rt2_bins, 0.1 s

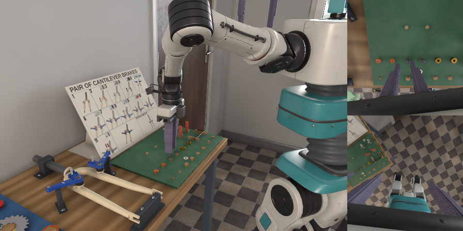R 365 72 470, 0 0 -100, 0 -100 0, 128. L 213 481 70, 0 1 -100, 75 -67 -1, 27. Base. Camera -550 754 513, 87 -32 -37, -34 -94 1

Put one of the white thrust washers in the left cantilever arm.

0 128 128 128 128 128 128 0 128 115 121 128 128 129 201 128 128 128
